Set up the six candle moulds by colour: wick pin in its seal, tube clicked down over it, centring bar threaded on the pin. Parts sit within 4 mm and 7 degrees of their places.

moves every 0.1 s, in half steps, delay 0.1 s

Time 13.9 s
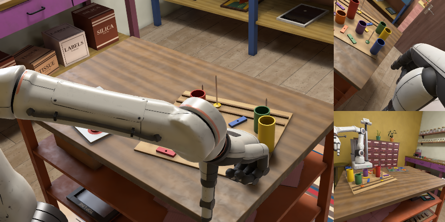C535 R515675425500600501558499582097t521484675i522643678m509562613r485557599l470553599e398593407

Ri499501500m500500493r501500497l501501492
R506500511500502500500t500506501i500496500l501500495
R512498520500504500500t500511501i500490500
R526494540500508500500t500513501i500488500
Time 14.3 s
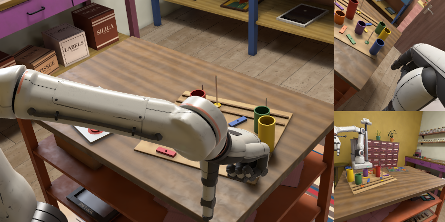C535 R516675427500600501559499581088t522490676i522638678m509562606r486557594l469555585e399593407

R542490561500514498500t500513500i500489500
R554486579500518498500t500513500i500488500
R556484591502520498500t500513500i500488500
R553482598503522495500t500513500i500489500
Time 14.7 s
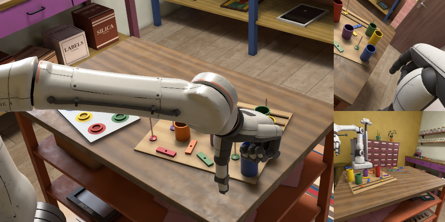C535 R527672442499600501568500573064t522507677i522622678m509562605r486557594l469555585e407592405

R547482601503522493500t500512500i500488495
R542482604501520494500t500510498i500488488
R538484607503520495500t500509493i501488481
R535484609503520495500t500510486i502489484
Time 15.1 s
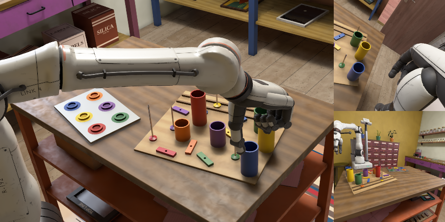C535 R536668461501600501578498563043t522520675i522607669m509562605r486557594l469555585e414592405

R531484612503518495500t501508485i502490491
R525484613503518495500t500503492i502490497
R519486612501518496500t501506491i501490499
R513486614501518496500t502510494i501494500
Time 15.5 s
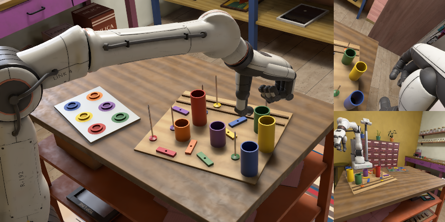C535 R543664487503600502587497549026t522530660i525592657m509562605r486557594l469555585e427593413

R511486614503518495500t502510495i500495500
R507486615503518495500t501508498i500495500
R501486614501518496500t500506500i500496500
R497486613501516496500t500505500i500499500
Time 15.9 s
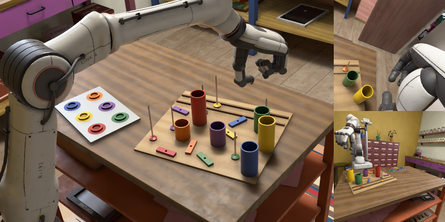C535 R545661509505600502592495538013t524541655i525587657m509562605r486557594l469555585e434596422

R493486615501516496500t500503498i501494497m500500499r500501499l501500499
R492488609500516498500t500500499i500499500m500500501r500501500l501500500
R489490602500514498500t500503500m500500501r500500501
R490494577502510498500t501504499i501497499m500500499r500500499l500500499
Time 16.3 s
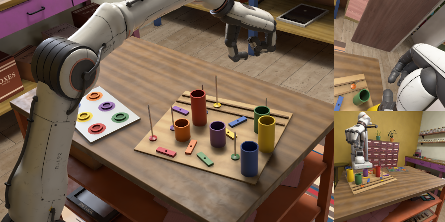C535 R543657535507600501597493524008t524544654i525585657m509562605r486557593l470555584e444605443

R492496552502506498500t501511496i502490495m500500496r500500496l500500497
R497498529t500500501i500500499m500500501r500500501l500500501
Rt500499502i499504502m500500502r500500502l500500501
R501504504500500500500t499496503
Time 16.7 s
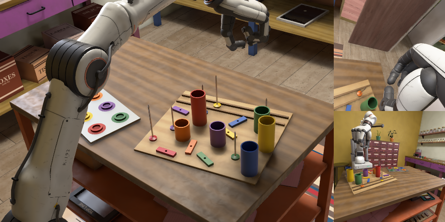C535 R542656542508600501597492521002t525549654i526583655m509562605r486557593l469555584e445609448

hold
Rl501500500
B504497500
B514488500
B525479500
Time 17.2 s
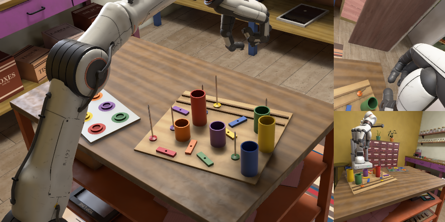C535 R543656542508600502597492521005t524547655i526585657m509562605r486557594l470555584e448609449

B529475500
B525479500
B514489500
hold
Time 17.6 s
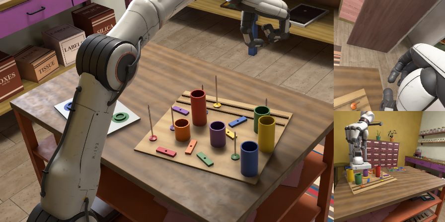C535 R558657546507600501597493521005t524547655i526585657m509562605r486557594l470555584e460609452

hold
hold
hold
hold
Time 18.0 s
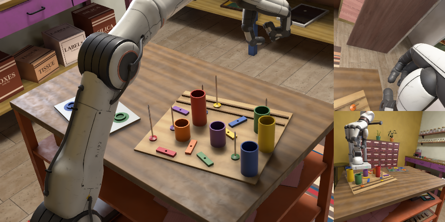C535 R557656546508600502597492521005t524547655i526585657m509562605r486557594l470555584e460609452

hold
hold
R499504504
R499514504e498504490
R501528504e498520490
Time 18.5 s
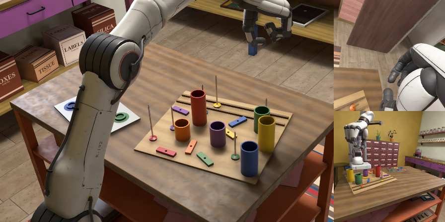C535 R557656546508600502597492521005t524547655i526585657m509562605r486557594l470555584e461609452

R501544504e498532490
R501554504e498534488
R499552504e498534488
R499546504e498534490
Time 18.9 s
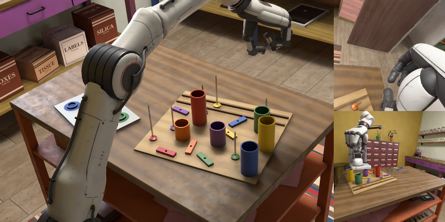C535 R558666546508600502597492521005t524547655i526585657m509562605r486557594l470555584e461618452

R498544502e498534490
R500544502e498534490
R501542504e498536490
R501542504e499536492
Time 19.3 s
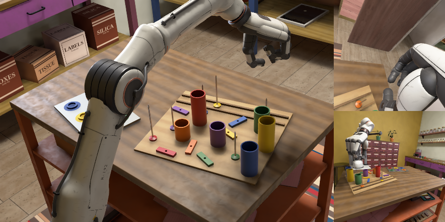C535 R557674546508600502597492521005t524547655i526585657m509562605r486557594l470555584e461625452

R499538504e499536492
R499528504e499532492
hold
hold
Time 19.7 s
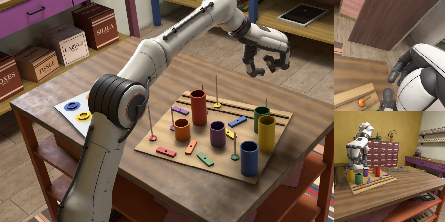C535 R557682546508600502597492521005t524547655i526585657m509562605r486557594l470555584e461634452

hold
hold
hold
R501504504t500501500
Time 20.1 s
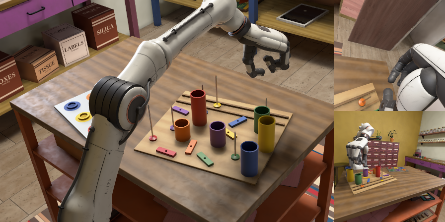C535 R557682546508600502597492521005t524547655i526585657m509562605r486557594l470555584e461634452

R501508504
R501530504
R501554504t500501500
R501570504500502500500
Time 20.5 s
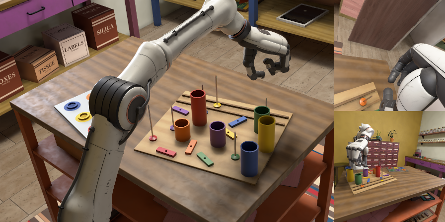C535 R558688546508600501597492521004t524548655i526585657m509562605r486557594l470555584e461634452

R501568506
R499554504
R499534504
hold
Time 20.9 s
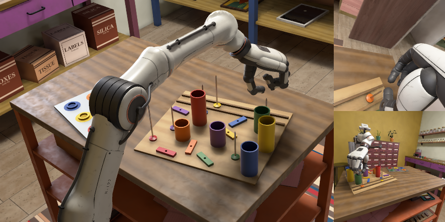C535 R558699547508600502598492520003t524549655i526585657m509562605r486557594l470555584e461634452

R500506502
hold
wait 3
R499504506
R500506508
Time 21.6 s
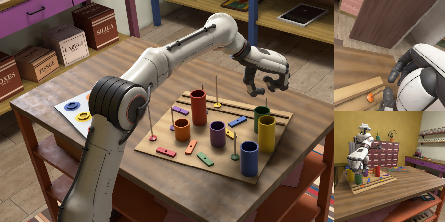C535 R558699547508600502598492520003t524549655i526585657m509562605r486557594l470555584e461634452

hold
hold
hold
R500514500
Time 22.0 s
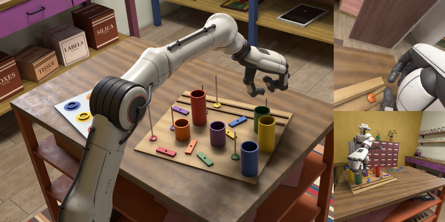C535 R558699547508600502598492520003t524549655i526585657m509562605r486557594l470555584e461635453

R502528500
R502542500
R500546502
R500542502
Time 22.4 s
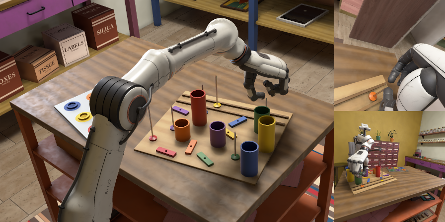C535 R558706547508600501598492520003t524549655i526585657m509562605r486557594l470555584e461635453

R500528502
hold
R499504504
hold
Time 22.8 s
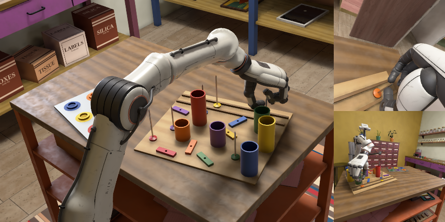C535 R558710547508600502598492520003t524549655i526585657m509562605r486557594l470555584e461635453

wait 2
Rt500502500i500497500
Rt500505500i500495500
hold
Rt500504500i501495500
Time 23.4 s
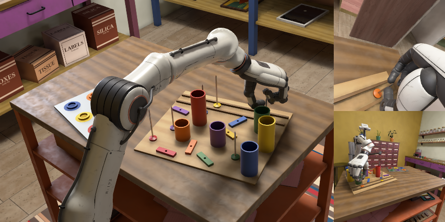C535 R558710547508600502598492520000t524552655i526582657m509561605r486557594l470555584e461635453

Rt500503500i501495500
Rt500503500i501495500
Rt500499500i500498500
Rt500502498i500497498m500500499r500500499l500500499
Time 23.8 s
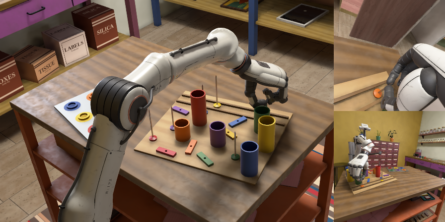C535 R558710547508600502598492520000t524555655i527578657m509561605r486557594l470555584e461635453

Rt501506496i501494496m500500496r500500496l500500496
Rt501510495i501492495m500500495l501501496
Rm500500495r500500496l501501496
Ri501492496m500500495r500500496l501501496
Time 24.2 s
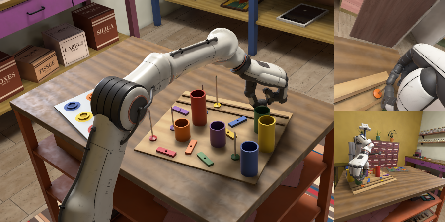C535 R558710547508600502598492520000t524556654i526576656m509562601r486557590l470556581e461635453

Rm500500496r500500496
Rm500500496r500501496l500501497
Rm500500496r500501496l500501497
hold
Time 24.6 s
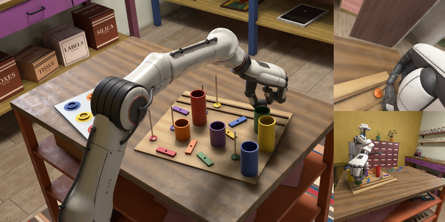C535 R558710547508600502598492520000t524556654i526576656m509562596r486557586l470557577e461635453

R499492504t502508496m500500496r499501496l500501497
R497474505
R493448505500498500500m500501497r499502497l500501498
R487428508
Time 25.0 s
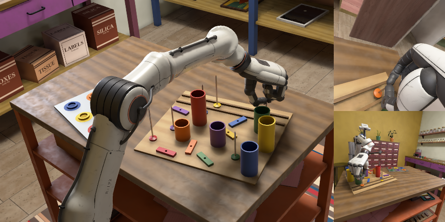C535 R558706547508600502598492520000t524556654i526576656m509562591r486558581l469559573e461634452

R472416513500496500500m500502498r500502499l500501499
R455416521498492500500
R438424526498488500500
R425440532498486500500
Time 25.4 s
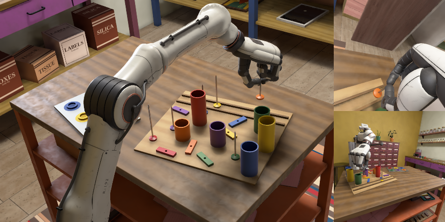C535 R552689549508600502597492524000t524556654i526576656m509564589r486560580l469560572e458632451

R413456537500486500500
R405472538500486502500
R403486538500484502500
R401496539498482502500
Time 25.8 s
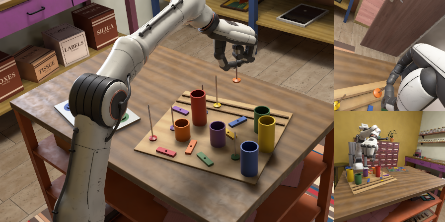C535 R531678557508600503593491535000t524556654i526576656m509564589r486560580l469560572e449628449

R401504539498484502500
R401510539500484502500
R401516539500484502500
R403518538500482502500
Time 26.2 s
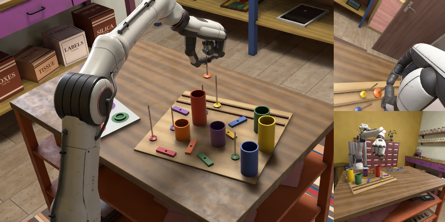C535 R509678565507600504588492547000t524556654i526576656m509564589r486560580l469560572e442626447

R403524538500482502500
R403526537500484502500
R403528538500484500500
R401528539500484502500
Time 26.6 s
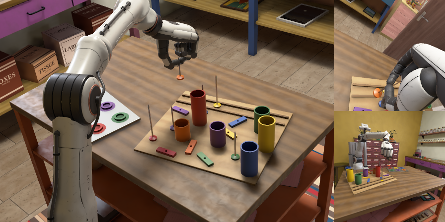C535 R487683573507600505581492558000t524556654i526576656m509564589r486560580l469560572e437626448

R403530538500484502500
R403530538500484502500
R403532538500482502500
R403532538500482502500
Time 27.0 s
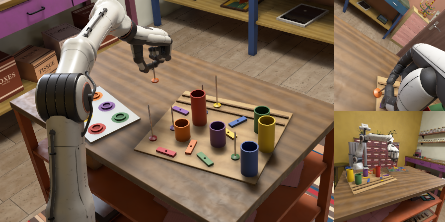C535 R469688580507600505575492566000t524556654i526576656m509564589r486560580l469560572e434627450

R403532538500484502500
R405530538500484502500
R405530538500484502500
R406530540500484502500
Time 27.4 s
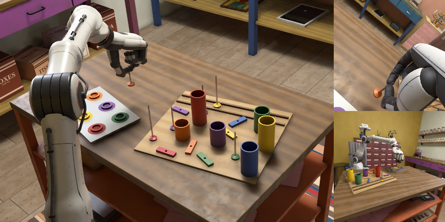C535 R445695588506600506565492576000t524556654i526576656m509564589r486560580l469560572e427630456

R403532538500484502500
R405532538500484502500
R413532535500484502500
R426530530502486502500
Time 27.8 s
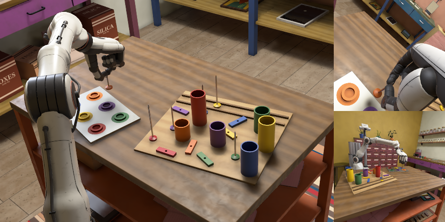C535 R426700595505600506556492582000t524556654i526576656m509564589r486560580l469560572e423634461

R447524522502492502500
R470516516500496502500
R488508510
R497506505500498500500
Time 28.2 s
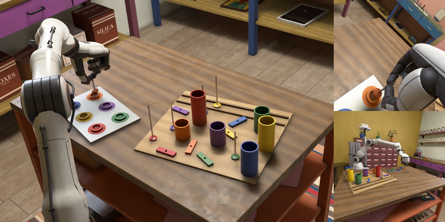C535 R414705600504600506551492586000t524556654i526576656m509564589r486560580l469560572e419638466

hold
hold
R498508500500500502500t502509496i502491495r500501499
R498512498
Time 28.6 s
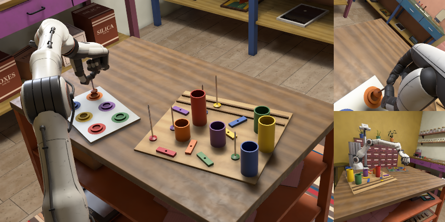C535 R414705600504600507550492586000t524556654i526576656m509564589r486560580l469560572e419637465

R498514498
R498514500t501510496
R498514502
R499512504498500500500
